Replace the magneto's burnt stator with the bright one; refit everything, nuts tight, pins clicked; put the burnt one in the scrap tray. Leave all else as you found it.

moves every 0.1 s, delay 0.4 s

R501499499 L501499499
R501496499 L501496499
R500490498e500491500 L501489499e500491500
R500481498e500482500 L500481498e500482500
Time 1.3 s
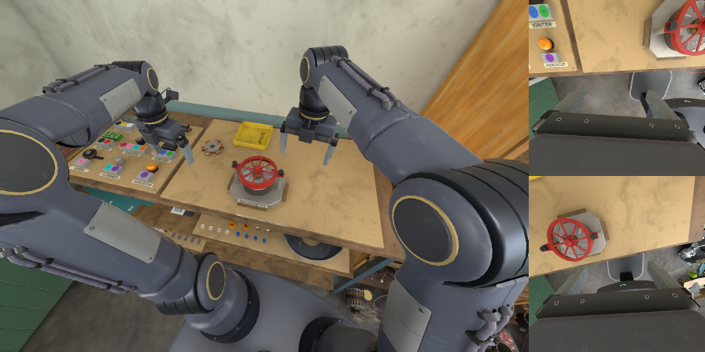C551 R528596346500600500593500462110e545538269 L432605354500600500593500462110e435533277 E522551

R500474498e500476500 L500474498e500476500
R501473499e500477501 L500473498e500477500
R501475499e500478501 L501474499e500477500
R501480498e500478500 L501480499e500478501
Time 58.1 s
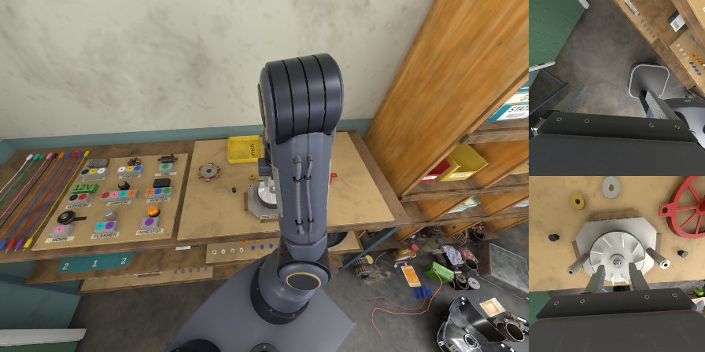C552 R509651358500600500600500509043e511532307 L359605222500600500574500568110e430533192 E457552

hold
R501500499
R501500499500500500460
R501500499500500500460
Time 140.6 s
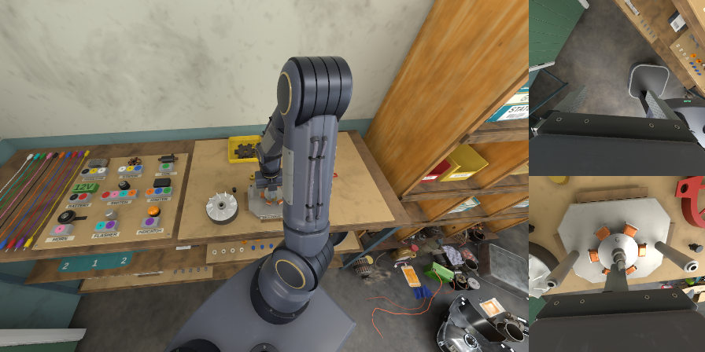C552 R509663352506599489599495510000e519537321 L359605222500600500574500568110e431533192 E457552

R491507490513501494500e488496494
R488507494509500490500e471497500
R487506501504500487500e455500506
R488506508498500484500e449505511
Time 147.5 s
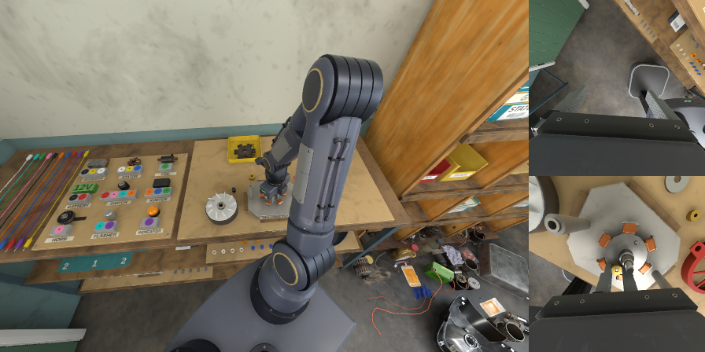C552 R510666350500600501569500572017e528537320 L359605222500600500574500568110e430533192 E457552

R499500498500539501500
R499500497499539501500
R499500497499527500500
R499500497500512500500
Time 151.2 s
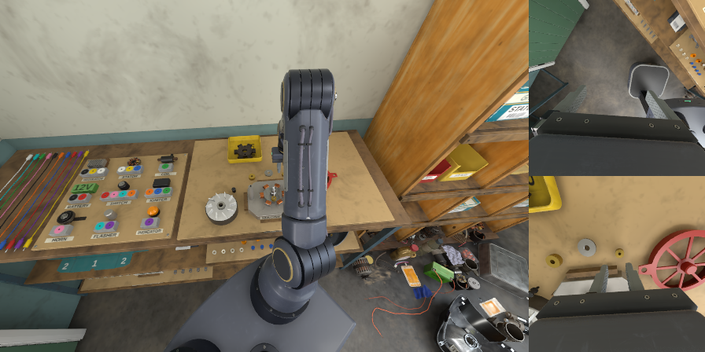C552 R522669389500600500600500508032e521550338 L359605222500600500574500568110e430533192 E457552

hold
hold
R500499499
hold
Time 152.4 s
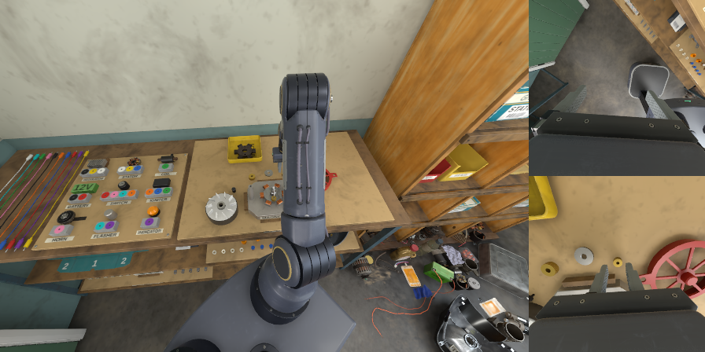C552 R523673392500600500600500508032e520553341 L359605222500600500574500568110e430533192 E457552

hold
hold
hold
R500498498500499501500
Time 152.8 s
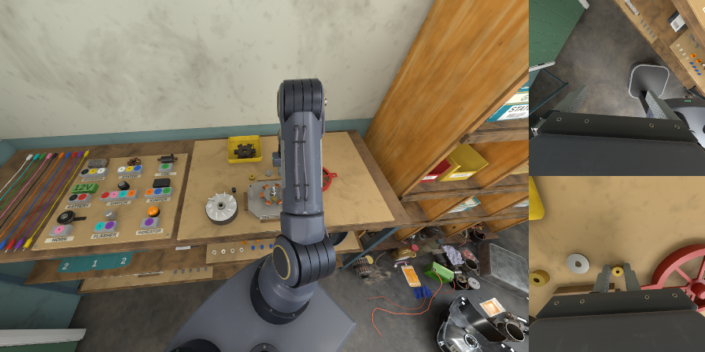C552 R523679392500600500600500508017e520557345 L359605222500600500574500568110e430533192 E457552

R497488494500494500500
R493477487500488500500
R487466476501482500500
R482463465500478500500
R479462460500476500500
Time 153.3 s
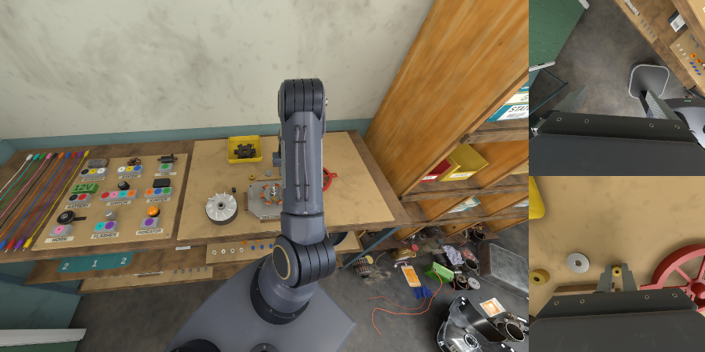C552 R523679392500600500600500509017e520557345 L359605222500600500574500568110e430533192 E457552

R479465459500476500500
R479473460500477500500
R481485463499478500500
R487504475499480500500
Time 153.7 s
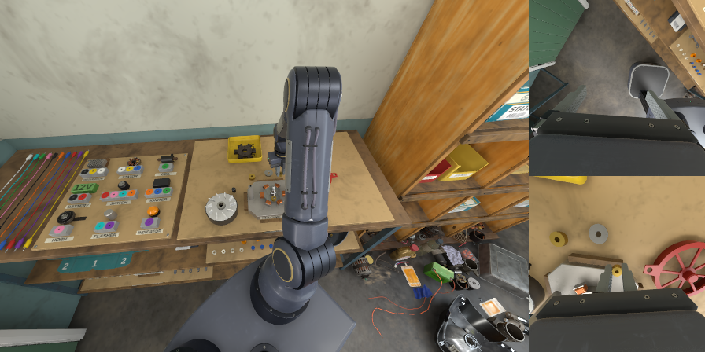C552 R517665382500600501593500536017e522547335 L359605222500600500574500568110e430533192 E457552

R495518489500484500500
R499516498500491500500
hold
hold
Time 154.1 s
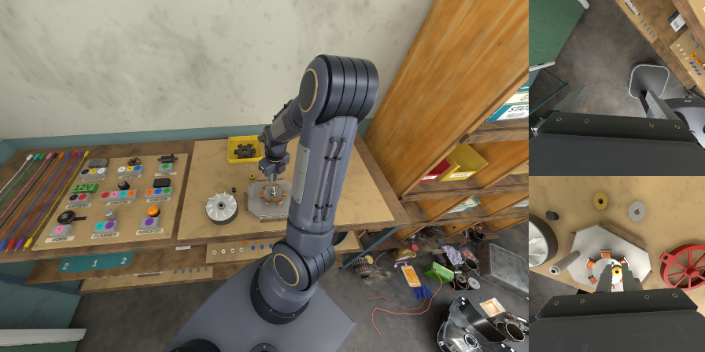C552 R508656366499600501577500564017e527537320 L359605222500600500574500568110e430533192 E457552

R501499499
R501500499
hold
R501502500
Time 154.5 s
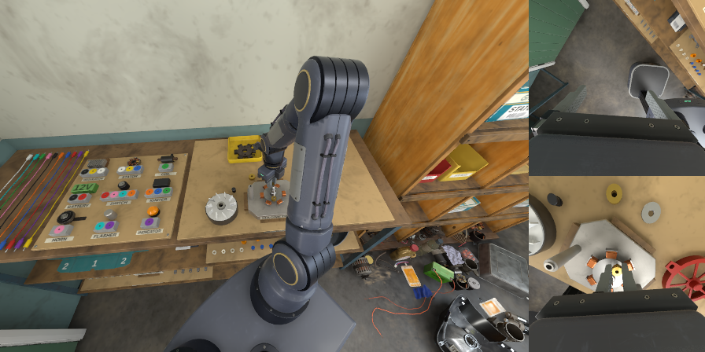C552 R508661365500600500569500572017e526539323 L359605222500600500574500568110e430533192 E457552

R502504500
R501507499
R501508499
R500507499
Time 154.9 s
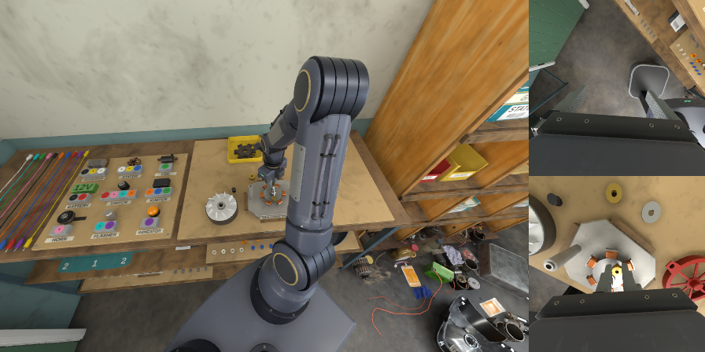C552 R508661365500600501569500572017e526539323 L359605222500600500574500568110e430533192 E457552

R501504499
hold
hold
R501502499500520500500
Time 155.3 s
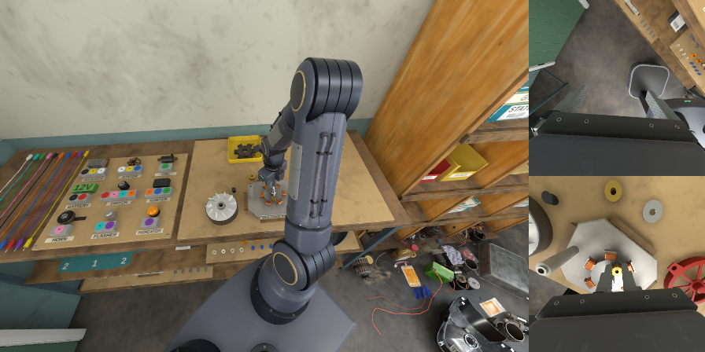C552 R508664365500600500569500572017e524540325 L359605222500600500574500568110e430533192 E457552

R501502499500540500500
R502502499500550500500
R502502499500551501500
R502502499500551501500e482501499
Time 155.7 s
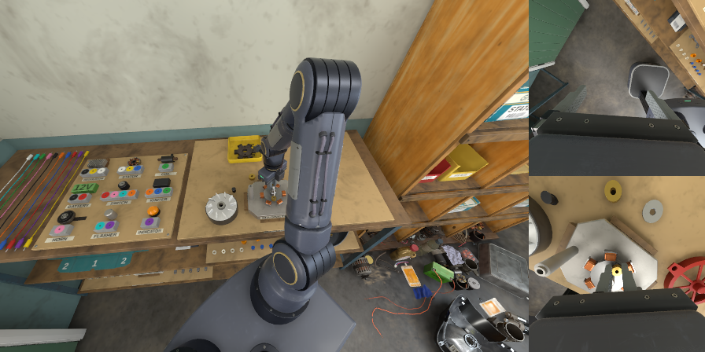C552 R508665365500600501576500566017e524540325 L359605222500600500574500568110e430533192 E457552

R501502499499550501500
R501502498499551500500
R501502498500547500510
R501502498500532501508
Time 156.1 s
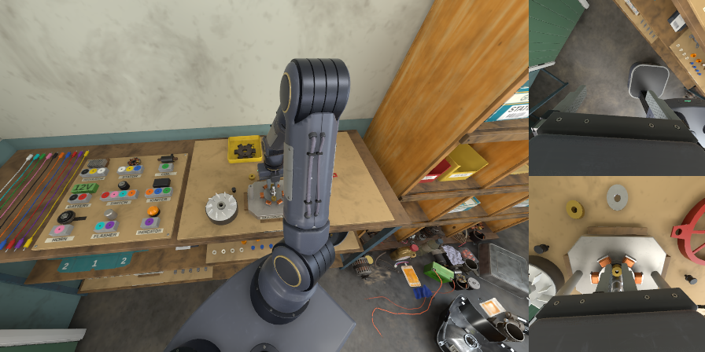C552 R509665365500600501599500510017e520540325 L359605222500600500574500568110e430533192 E457552

hold
R501502499500503500500
R501498500
R500491499500500500500
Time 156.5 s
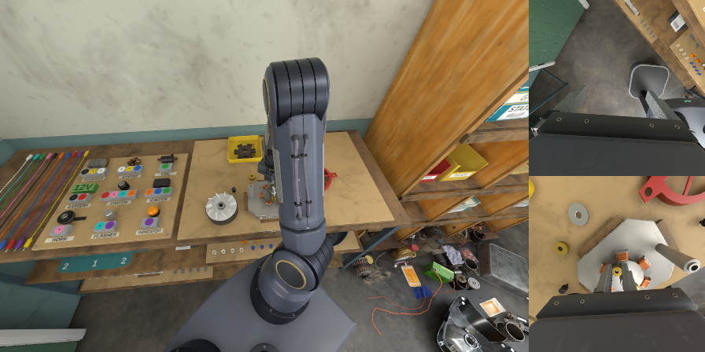C552 R509665365500600501583501444021e512540323 L359605222500600500574500568110e430533192 E457552

R500485499500497500500
R500488498500481500500
R499495498500463500475
R500499498500452500500
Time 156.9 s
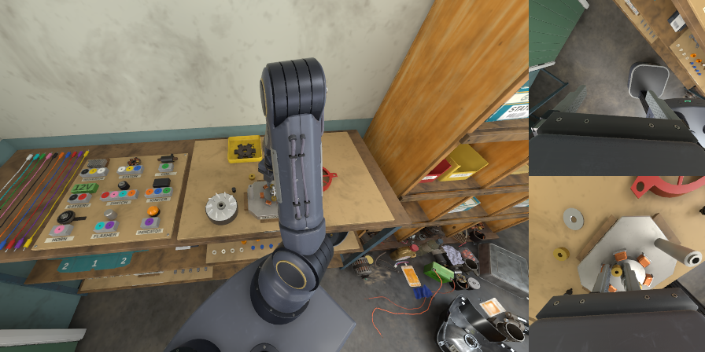C552 R509665365500600501581500442025e511540323 L359605222500600500574500568110e430533192 E457552

R500499499500452500500
R501499499500469500500
R501499500500487500500
hold
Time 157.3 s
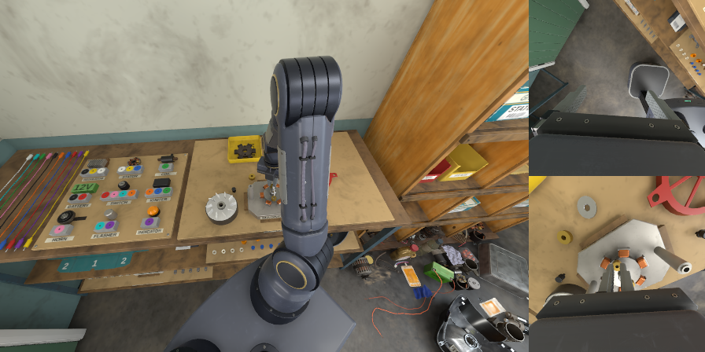C552 R508661365500600501598500482000e517538321 L359605222500600500574500568110e430533192 E457552

R500500499
R501503499
R501506499
R501507499
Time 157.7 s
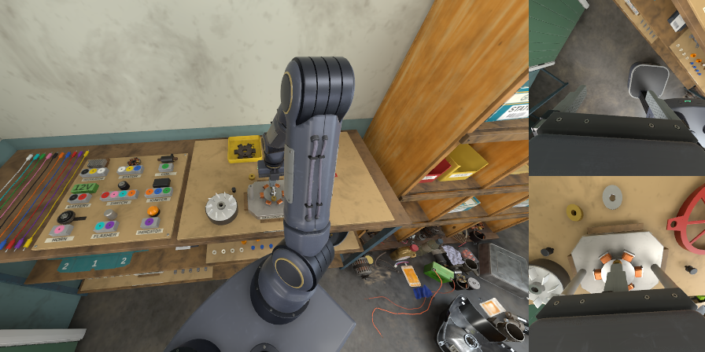C552 R508661365500600500599500510000e520538321 L359605222500600500574500568110e430533192 E457552

R500506499
R500506499
hold
hold
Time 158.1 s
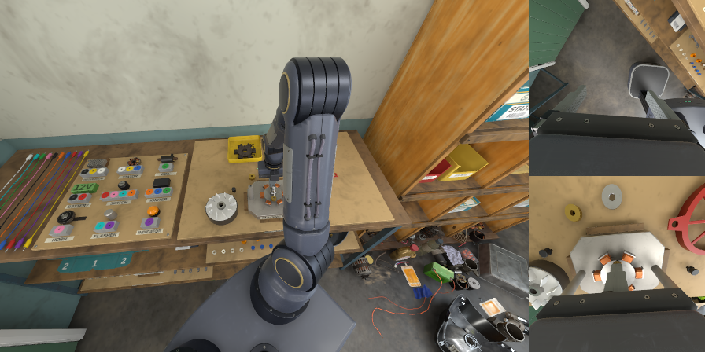C552 R508662365500600500600500510000e519538322 L359605222500600500574500568110e430533192 E457552

R495506501506500495500
R490505504509500490500
R491506509501500490500
R496507512490500494500
R505507512485501503500
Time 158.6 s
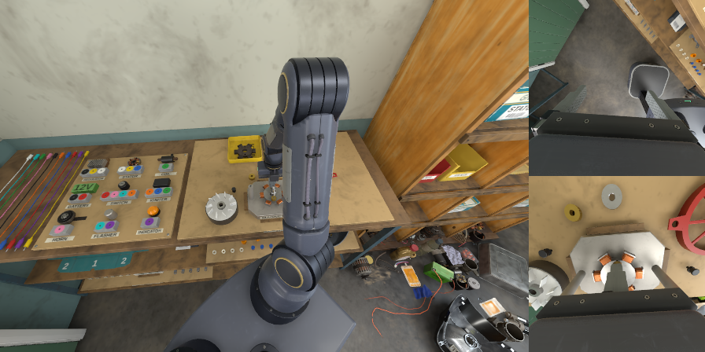C552 R508663365500600500600500510000e519539323 L359605222500600500574500568110e430533192 E457552

R512506506486501510500
R515506498493501516500
R514505490501501518500
R510505484510501514500
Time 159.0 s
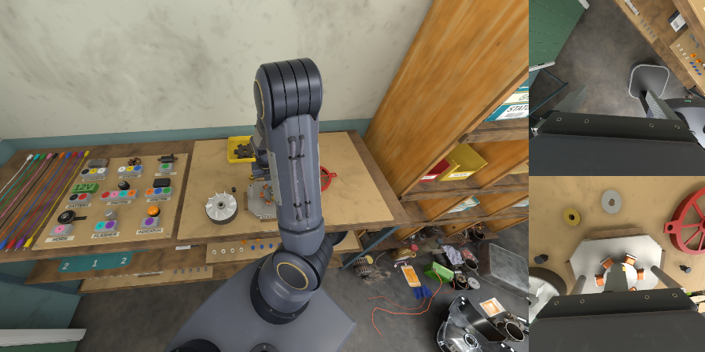C552 R506662368513599500599487510000e509540324 L359605222500600500574500568110e430533193 E457552

R501505483516500508500
R493506486517500498500
R487506491514501490500
R486506500507501484500
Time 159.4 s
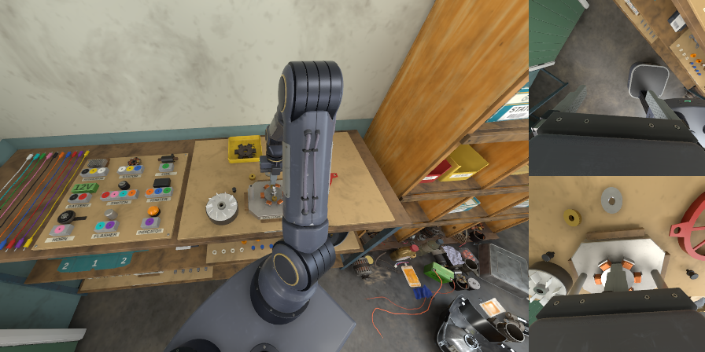C552 R510663368494599490599507509000e522542327 L359605222500600500574500568110e431533192 E457552

R487506508498501483500
R494506514490501486500
R501506516485500492500e477518525
R510506511484500502500e504515527
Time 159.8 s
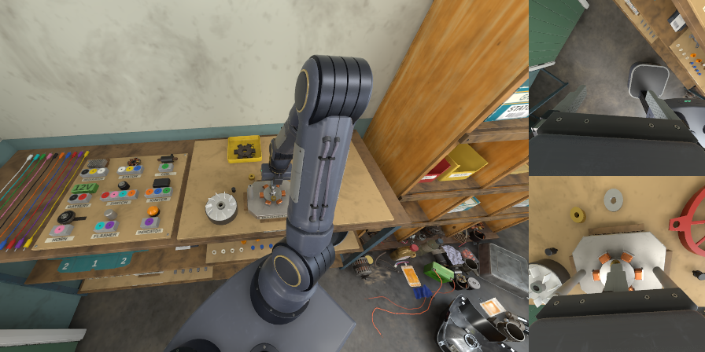C552 R507662364496599513599503510000e518537319 L359605222500600500574500568110e430533193 E457552

R515506505486501511500
R517506497493501516500
R514505490501501518500
R507505484510501514500
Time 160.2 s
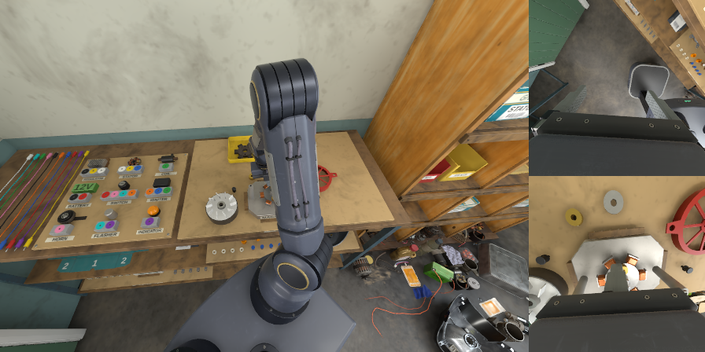C552 R506663368513599500599487510000e508540324 L359605222500600500574500568110e431533192 E457552

R499505483516501507500
R491505486517501498500
R486506492513500490500
R484506501506500485500
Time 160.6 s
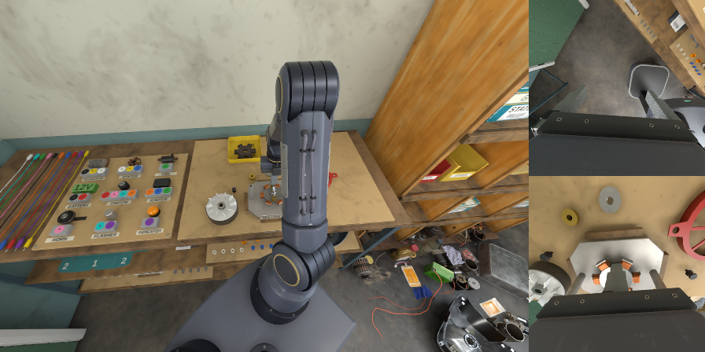C552 R510663368494599490599507509000e520542328 L359605222500600500574500568110e430533192 E457552

R487506508499500483500
R494506514491501487500
R501506516486501493500
R510506512484501503500
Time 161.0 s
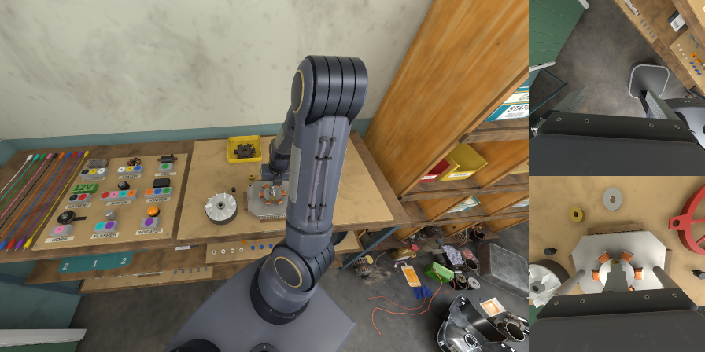C552 R508663364494599511599505510000e521537320 L359605222500600500574500568110e430533193 E457552

R515506505486501511500
R517506498493501516500
R514505490501501517500
R506505485510501514500
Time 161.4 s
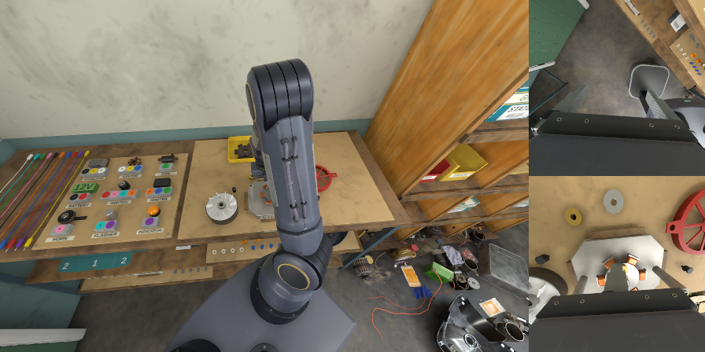C552 R506663368513599497599488510000e508542326 L359605222500600500574500568110e431533192 E457552

R499505483516500508500
R491505486517500498500
R486506491513501490500
R484506500507501485500e444501494
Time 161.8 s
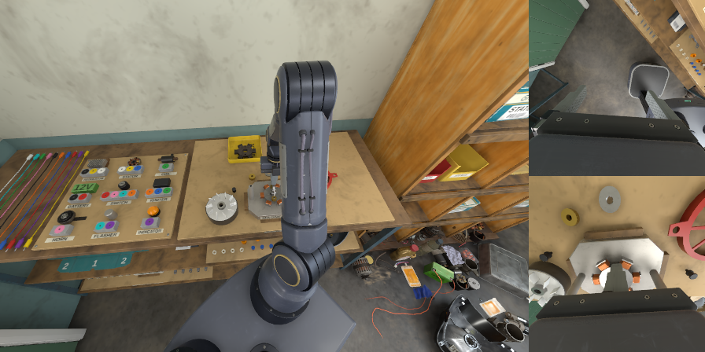C552 R511663367491599491599510509000e523540326 L359605222500600500574500568110e430533192 E457552

R486506508499500483500
R492506514491500487500
R501506515485501493500
R510506511483501502500
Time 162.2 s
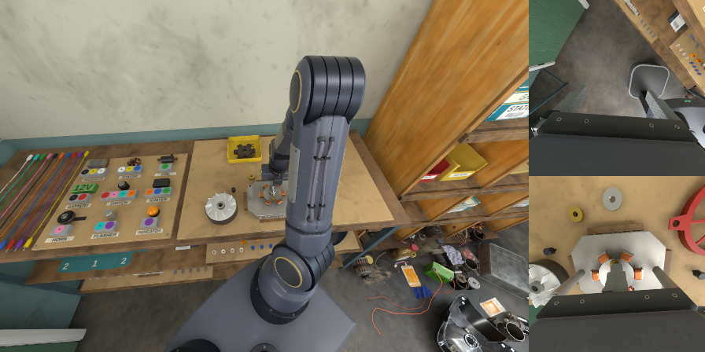C552 R508663364497599512600502509000e514537319 L359605222500600500574500568110e430533193 E457552

R515506505485501510500
R516506497493501516500
R514505490501501518500
R507505484510500515500
